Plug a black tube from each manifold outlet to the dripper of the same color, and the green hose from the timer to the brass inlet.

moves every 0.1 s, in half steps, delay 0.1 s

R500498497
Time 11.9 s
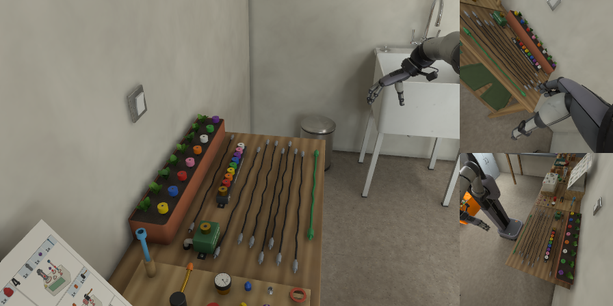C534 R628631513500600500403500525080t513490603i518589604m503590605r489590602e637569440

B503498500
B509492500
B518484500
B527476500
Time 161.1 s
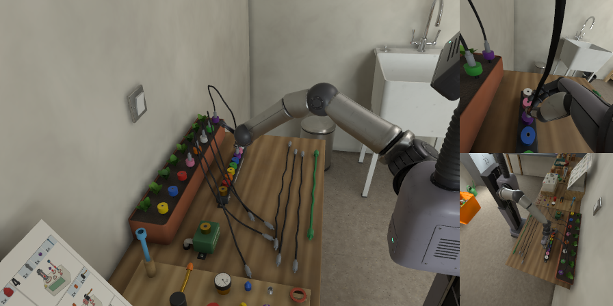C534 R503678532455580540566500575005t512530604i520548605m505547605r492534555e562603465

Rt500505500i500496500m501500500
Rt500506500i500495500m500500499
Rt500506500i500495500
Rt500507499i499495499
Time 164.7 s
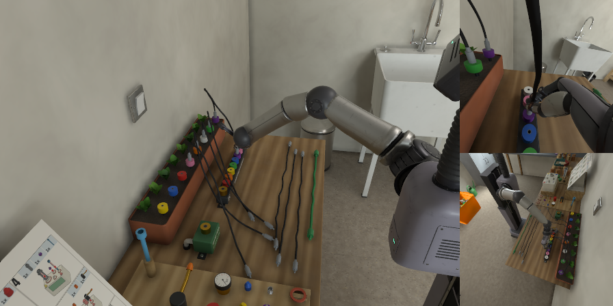C534 R503679532455579541567499575000t514535605i520542605m506550606r492536549e560605465

hold
hold
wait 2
R495522499
R495528499
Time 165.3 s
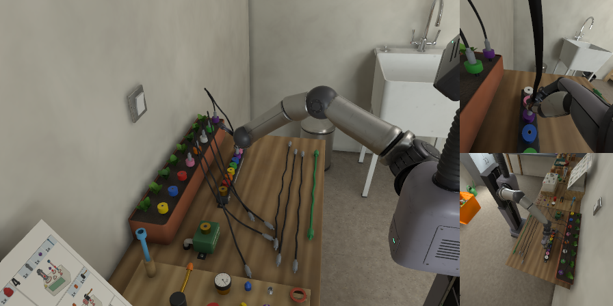C534 R503679532455579541567499575000t514535605i519542605m505549606r492536548e560605465

R493534500
R493538500
R493538500
R491538501
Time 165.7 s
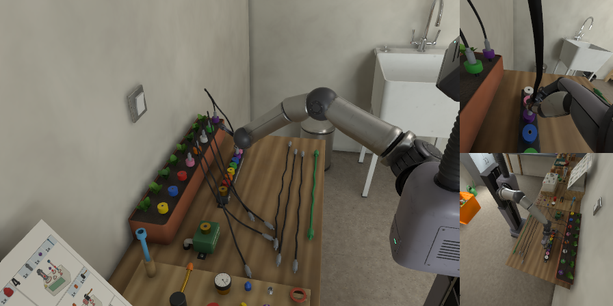C534 R503680532455579541567499575000t514535605i519542605m505550605r492536548e560606465

hold
R496528500
R497528499
hold
R496528498
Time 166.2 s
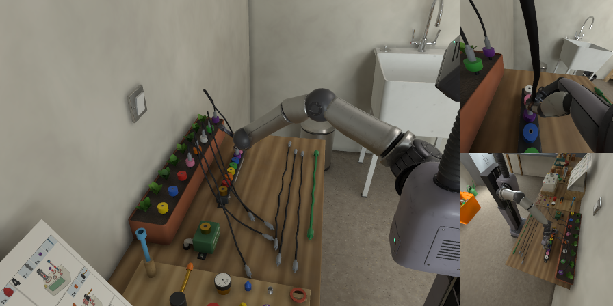C534 R502681532455579541567499575000t515535605i519542605m505550605r492536548e560607465

R495526496
R496518498
R496508498
hold
R498508497
hold
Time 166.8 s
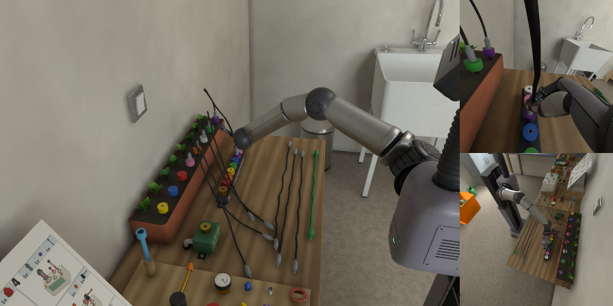C534 R502681532455580541567499575000t515535605i519542605m505550605r492536548e560606465

hold
hold
R502504499t499514495i499495498m500491497
R505498501t499504498i500503500m500497499r500499503
R507496503t498492499i501512501m500504499r500499504
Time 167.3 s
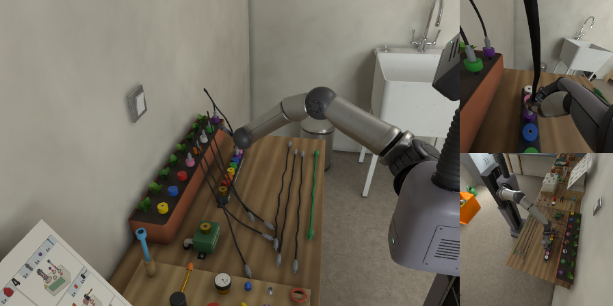C534 R502681532455580540566500575000t515534605i520543605m505550605r492536549e561605465

R507492500t498488500i501513501m500507500r500499505
R509486495t498488499i500511500m501508500r500499505
R514476484m500504501
R533472466499500498500t499498500m500501500
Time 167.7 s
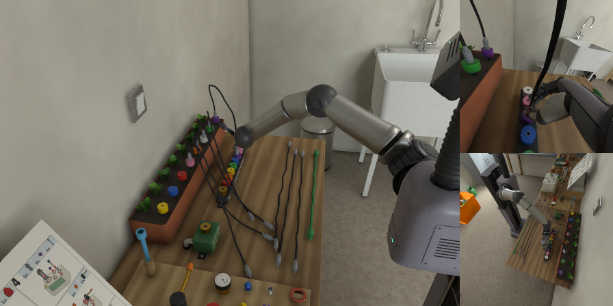C534 R504679532455580540567500575022t513522604i520556605m505557605r492534555e562603465

R555472443495502496500e527430479
R567474410488506491500e532420469
R568478377482508485500t500501500
R557482351476510480500
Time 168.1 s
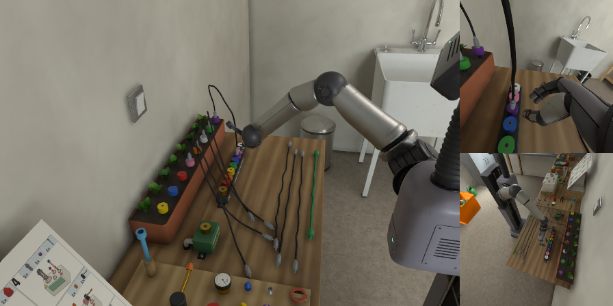C534 R513675519459584537568501573022t512522604i520557605m505557605r492534555e567591461

R544488337474510476500
R532494333473512474500
R526496332472510473500
R523498329471510471500
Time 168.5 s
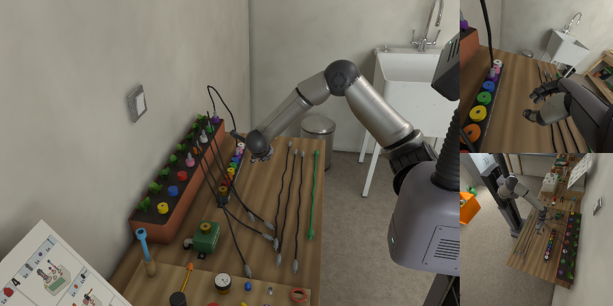C534 R520674492473593526573503569021t512522604i520557605m505557605r492534555e569583455

R522502328471510471500e484492463
R520510329471510471500e474502462
R520522333471508471500e466512464
R518538349473506474500e459526471
